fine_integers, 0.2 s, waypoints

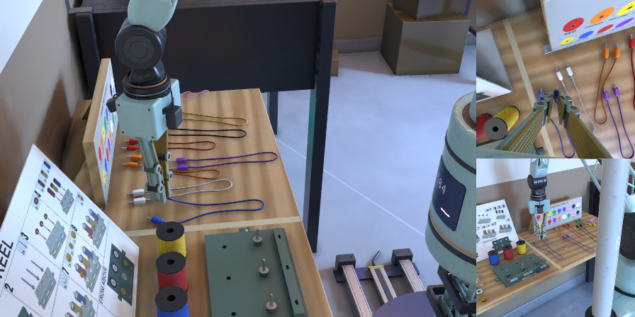R 746 -62 54, 0 0 -100, -40 -92 0, 11. Base. Camera 649 901 766, -6 -83 -56, -100 9 -2
74571,-6181,5375,30729,-6430,-5,1088,0,0,0

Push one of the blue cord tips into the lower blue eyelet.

77189,-10046,6389,31126,-4066,14,29,-3,6,-1
